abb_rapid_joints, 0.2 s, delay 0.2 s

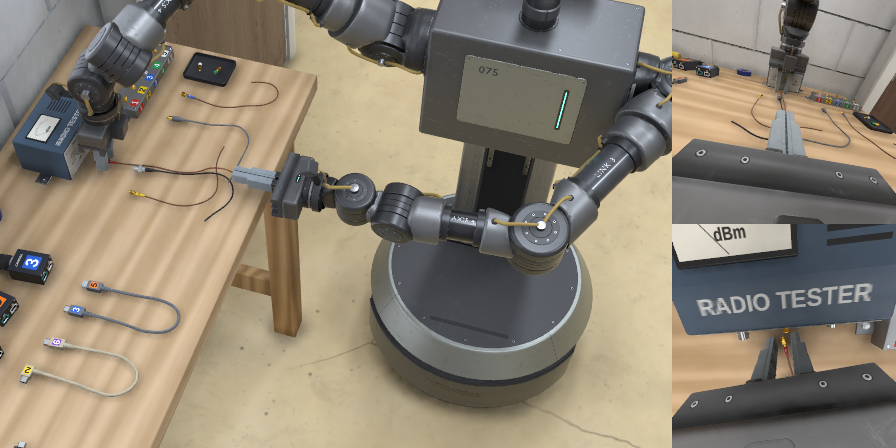R joints -24 130 -6 79 -62 36 -1, 421 -695 13, 1 -10 -99, -99 -14 0, 20. L joints 77 -23 -89 71 -1 -6 -104, 412 -434 47, 3 -100 -1, -100 -3 -1, 0. Torso joints 521. Camera 1408 39 1358, -58 -17 -80, -29 96 0
T_ROB_R: MoveAbsJ [-23.8,130.5,-5.6,78.7,-62.1,36.4,-1.2], vmax, fine, tool0;
T_ROB_R: g_MoveTo 20.0;
T_ROB_L: MoveAbsJ [76.7,-22.8,-89.5,71.4,-0.6,-5.7,-103.8], vmax, fine, tool0;
T_ROB_L: g_MoveTo 0.4;
Set_torso [520.7];

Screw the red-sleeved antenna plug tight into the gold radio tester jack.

T_ROB_R: MoveAbsJ [-23.8,130.5,-5.6,78.6,-62.1,36.4,-1.2], vmax, fine, tool0;
T_ROB_R: g_MoveTo 11.2;
T_ROB_L: g_MoveTo 3.2;
